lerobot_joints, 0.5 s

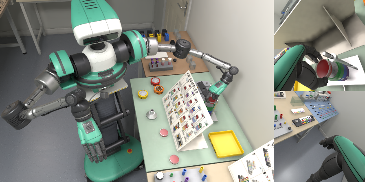R joints 82 57 -52 114 -113 97 -132, 475 -213 408, 0 0 -100, 100 0 0, 96, tips 15 -12 123, 21 106 124, 4 106 125, -13 107 122, -28 104 102. L joints 51 74 -54 46 119 -98 -129, 370 582 147, 13 -2 -99, 9 100 0, 48, tips 15 -14 124, 24 -78 126, 6 -76 125, -10 -42 56, -22 -42 51. Torso joints 375. Base. Camera 933 -311 1188, -59 35 -72, 50 87 2
{"right_j1.pos": 81.7, "right_j2.pos": 57.0, "right_j3.pos": -51.9, "right_j4.pos": 114.5, "right_j5.pos": -112.5, "right_j6.pos": 96.7, "right_j7.pos": -132.0, "right_grip.pos": 100, "right_thumb_x.pos": 14.9, "right_thumb_y.pos": -12.0, "right_thumb_z.pos": 123.1, "right_index_x.pos": 21.1, "right_index_y.pos": 105.6, "right_index_z.pos": 124.2, "right_middle_x.pos": 3.9, "right_middle_y.pos": 106.3, "right_middle_z.pos": 125.3, "right_ring_x.pos": -12.5, "right_ring_y.pos": 106.7, "right_ring_z.pos": 121.6, "right_little_x.pos": -28.1, "right_little_y.pos": 104.4, "right_little_z.pos": 102.2, "left_j1.pos": 51.2, "left_j2.pos": 74.3, "left_j3.pos": -54.1, "left_j4.pos": 46.3, "left_j5.pos": 118.6, "left_j6.pos": -98.2, "left_j7.pos": -129.1, "left_grip.pos": 50, "left_thumb_x.pos": 15.0, "left_thumb_y.pos": -13.9, "left_thumb_z.pos": 124.2, "left_index_x.pos": 23.5, "left_index_y.pos": -77.6, "left_index_z.pos": 125.6, "left_middle_x.pos": 5.8, "left_middle_y.pos": -76.4, "left_middle_z.pos": 125.2, "left_ring_x.pos": -9.9, "left_ring_y.pos": -42.5, "left_ring_z.pos": 55.8, "left_little_x.pos": -21.8, "left_little_y.pos": -41.6, "left_little_z.pos": 50.7, "t1.pos": 375.2, "forward.pos": 0.0, "left.pos": 0.0, "turn_left.pos": 0.0}

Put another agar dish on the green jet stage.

{"right_j1.pos": 81.7, "right_j2.pos": 56.9, "right_j3.pos": -51.9, "right_j4.pos": 114.4, "right_j5.pos": -112.5, "right_j6.pos": 96.7, "right_j7.pos": -132.0, "right_grip.pos": 100, "right_thumb_x.pos": 14.9, "right_thumb_y.pos": -12.0, "right_thumb_z.pos": 123.1, "right_index_x.pos": 21.1, "right_index_y.pos": 105.6, "right_index_z.pos": 124.3, "right_middle_x.pos": 3.9, "right_middle_y.pos": 106.3, "right_middle_z.pos": 125.3, "right_ring_x.pos": -12.6, "right_ring_y.pos": 106.7, "right_ring_z.pos": 121.6, "right_little_x.pos": -28.1, "right_little_y.pos": 104.3, "right_little_z.pos": 102.2, "left_j1.pos": 49.9, "left_j2.pos": 73.6, "left_j3.pos": -54.2, "left_j4.pos": 45.6, "left_j5.pos": 118.7, "left_j6.pos": -96.9, "left_j7.pos": -130.2, "left_grip.pos": 35, "left_thumb_x.pos": 16.1, "left_thumb_y.pos": -27.2, "left_thumb_z.pos": 122.5, "left_index_x.pos": 23.0, "left_index_y.pos": -70.2, "left_index_z.pos": 125.1, "left_middle_x.pos": 5.9, "left_middle_y.pos": -70.3, "left_middle_z.pos": 123.9, "left_ring_x.pos": -10.1, "left_ring_y.pos": -42.7, "left_ring_z.pos": 55.8, "left_little_x.pos": -21.1, "left_little_y.pos": -40.7, "left_little_z.pos": 51.2, "t1.pos": 375.3, "forward.pos": 0.0, "left.pos": 0.0, "turn_left.pos": 0.0}
